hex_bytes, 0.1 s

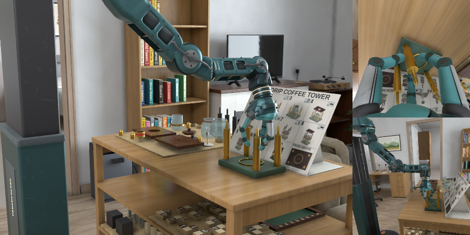R 262 335 1388, -11 98 18, -46 -21 86, 35, tips 0 -26 152, 23 13 152, -22 13 152. Base. Camera 1273, 0 18 98, 100 1 0

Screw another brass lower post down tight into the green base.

7FF7F77FE8028A1542C2A800800800800800800800800800800800800
